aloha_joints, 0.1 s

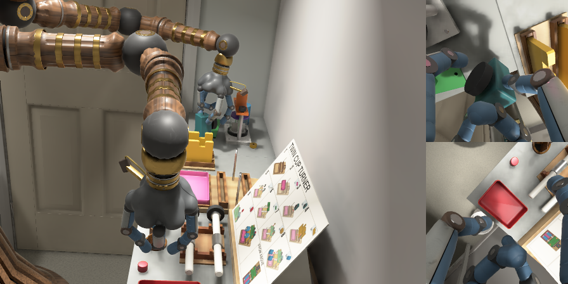R joints -11 92 92 97 -91 -99 -86, 603 -542 204, 0 21 -98, 100 -1 0, 30, tips 0 -25 179, 109 0 179, 0 25 179, 26 0 113. L joints 49 80 -89 81 -91 96 -34, 725 339 117, -19 -8 -98, 39 -92 0, 48, tips 0 24 177, 73 0 179, 0 -43 184, 26 0 114. Torso joints 359. Base. Camera 626 -1335 826, 7 90 -43, 100 -3 9
[0.853, 1.394, -1.550, 1.416, -1.583, 1.681, -0.602, 0.25, 0.000, 0.024, 0.177, 0.073, 0.000, 0.179, 0.000, -0.043, 0.184, 0.026, 0.000, 0.114, -0.198, 1.607, 1.612, 1.701, -1.583, -1.735, -1.494, 0.15, 0.000, -0.025, 0.179, 0.109, 0.000, 0.179, 0.000, 0.025, 0.179, 0.026, 0.000, 0.113, 0.359, 0.000, 0.000, 0.000]

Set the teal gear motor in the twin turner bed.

[0.836, 1.436, -1.506, 1.417, -1.534, 1.711, -0.481, 0.17, 0.000, 0.013, 0.171, 0.073, 0.000, 0.179, 0.000, -0.026, 0.178, 0.026, 0.000, 0.114, -0.198, 1.607, 1.612, 1.700, -1.582, -1.735, -1.494, 0.15, 0.000, -0.024, 0.179, 0.109, 0.000, 0.179, 0.000, 0.025, 0.179, 0.026, 0.000, 0.113, 0.359, 0.000, 0.000, 0.000]
